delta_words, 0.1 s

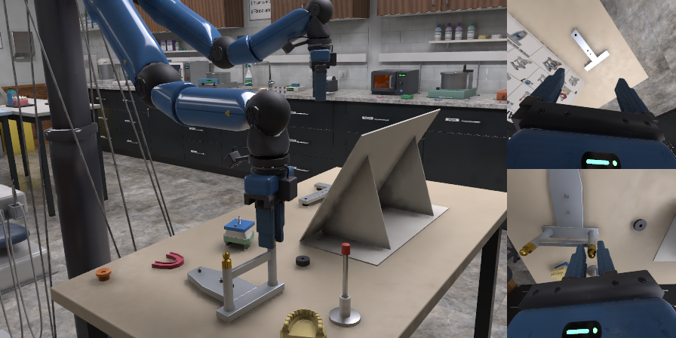R 20 331 777, 0 100 0, 51 0 86, 23. L 180 138 1324, 0 100 0, 6 0 100, 94. Base. Camera 439, -1 25 97, 100 4 0

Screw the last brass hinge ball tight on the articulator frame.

R up 1 ccw 30 B500500500
